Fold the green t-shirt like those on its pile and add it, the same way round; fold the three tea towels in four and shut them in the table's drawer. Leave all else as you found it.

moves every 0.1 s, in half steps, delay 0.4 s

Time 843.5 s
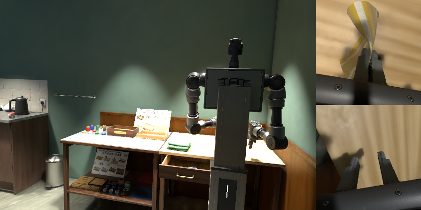C506 R696630692504592538523462590034e697591597 L645624718508596528597498477003e572587672

L496488499
hold
hold
hold
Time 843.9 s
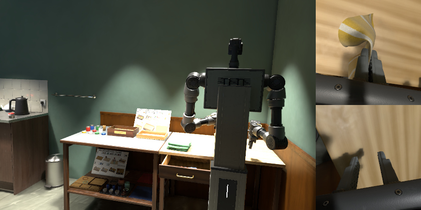C506 R695630692504592538523462590034e697591597 L641615717512593535597497476003e564585678

hold
hold
hold
hold
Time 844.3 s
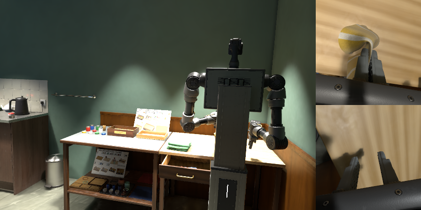C506 R696630692504592538523462590034e697591597 L640613717512593536597497477003e562584679

B495500500
B482500500
B468500500
B461500500
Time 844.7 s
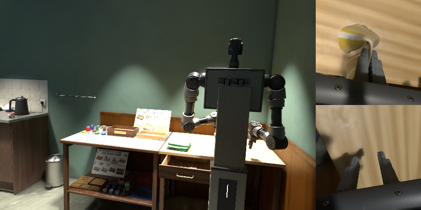C506 R696630692504592538523462590034e697591597 L640614717512593536597497477003e562584679

B466500500
B480500500
hold
hold
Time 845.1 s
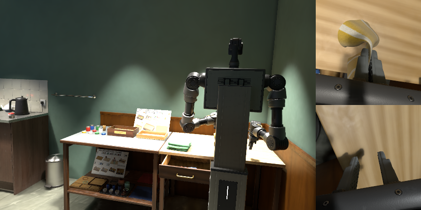C506 R694631687504593537523463590034e695591590 L639614712511593535597497477003e561584673

hold
hold
hold
L498496492
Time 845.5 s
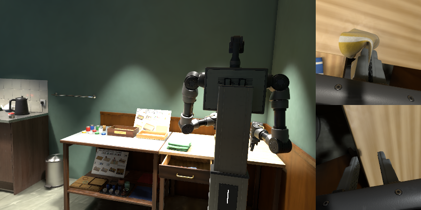C506 R691629675504592539523461589034e692591581 L636613699512592537597497476003e558584664

hold
hold
hold
hold
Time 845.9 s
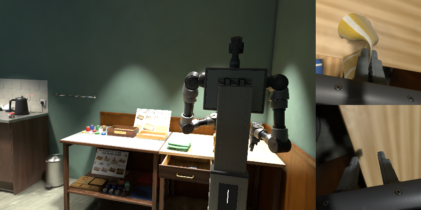C506 R691630676504592538523462590034e693591581 L636613701512592536597497477003e558584664

hold
hold
hold
L487500499501500502500
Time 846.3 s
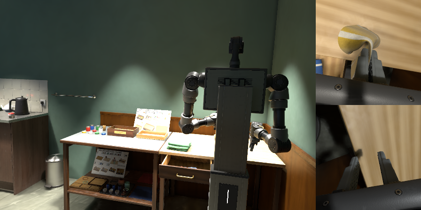C506 R692630677504593538523462590034e693591581 L636614702512593536597497477003e558584664

L471500491501500504500
L455500485502500506500
L445500479502500508500
L441498480500500508500
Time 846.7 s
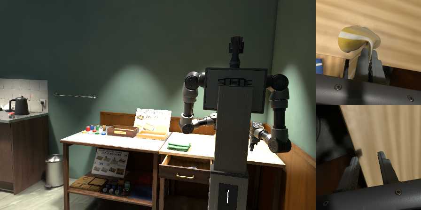C506 R692630677504592538523462590034e693591581 L636613701512592536597497477003e558584664

L441500480500500508500
L443500480500500508500
L441500480503500510500
L439500481502500508500
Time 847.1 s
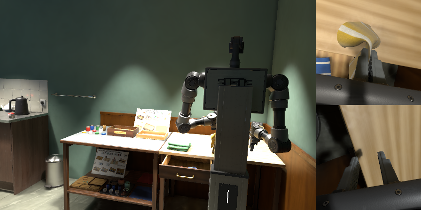C506 R691630677504592538523462590034e692591581 L628613698508592537597501476003e550583665

L439500479502500508500
L441500478500500508500
L441500480501498510500
L442502482501498510500
